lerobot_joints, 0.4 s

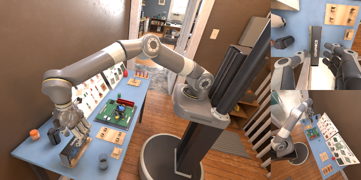R joints -23 60 34 57 -54 86 -153, 606 453 135, -4 0 -100, -100 0 4, 50, tips 0 -38 176, 30 35 178, 0 36 178, -30 35 178. Torso joints 735. Base. Camera 284 764 672, 16 -82 -55, -96 -26 11
{"j1.pos": -23.4, "j2.pos": 59.6, "j3.pos": 34.0, "j4.pos": 57.2, "j5.pos": -53.9, "j6.pos": 86.2, "j7.pos": -152.7, "grip.pos": 33, "thumb_x.pos": 0.0, "thumb_y.pos": -38.0, "thumb_z.pos": 175.7, "index_x.pos": 30.3, "index_y.pos": 35.4, "index_z.pos": 178.0, "middle_x.pos": 0.0, "middle_y.pos": 35.7, "middle_z.pos": 178.0, "ring_x.pos": -30.3, "ring_y.pos": 35.5, "ring_z.pos": 178.1, "t1.pos": 735.0, "forward.pos": 0.0, "left.pos": 0.0, "turn_left.pos": 0.0}

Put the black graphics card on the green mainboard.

{"j1.pos": -23.0, "j2.pos": 62.1, "j3.pos": 33.9, "j4.pos": 59.0, "j5.pos": -53.3, "j6.pos": 81.1, "j7.pos": -150.1, "grip.pos": 34, "thumb_x.pos": 0.0, "thumb_y.pos": -38.5, "thumb_z.pos": 175.8, "index_x.pos": 30.3, "index_y.pos": 35.8, "index_z.pos": 178.1, "middle_x.pos": 0.0, "middle_y.pos": 36.1, "middle_z.pos": 178.0, "ring_x.pos": -30.3, "ring_y.pos": 35.9, "ring_z.pos": 178.1, "t1.pos": 735.0, "forward.pos": 0.1, "left.pos": 0.0, "turn_left.pos": 0.0}
